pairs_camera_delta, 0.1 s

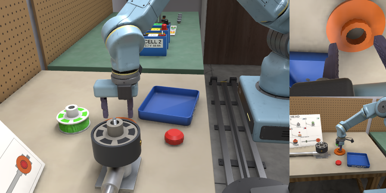R -43 41 718, 3 89 45, -100 1 5, 52. Camera 426, -3 -89 -46

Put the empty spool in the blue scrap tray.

position x=+0 y=-19 z=-39 rotation rx=+0.0 ry=+0.0 rz=-0.2 grip=-4
